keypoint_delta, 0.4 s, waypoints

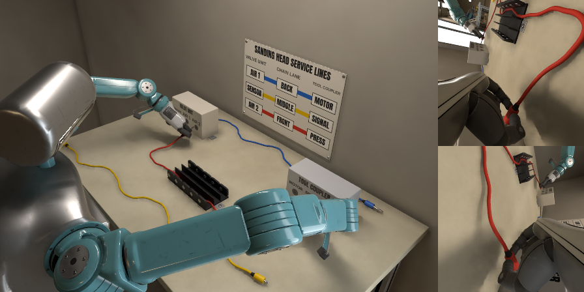R 260 748 725, 40 85 34, -65 0 76, 4, tips 18 33 106, 18 59 108, 6 45 63. L -123 746 1184, 40 85 35, -66 0 75, 4, tips 19 -33 107, 18 -58 108, 6 -45 63. Base. Camera 774, 0 56 83, 100 0 0

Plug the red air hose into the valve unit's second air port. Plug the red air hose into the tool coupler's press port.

R500500500497499503503499496t500505498i501493497m500500500 L501502498503500496497500503t500488493i503514491m500500500 B500500500
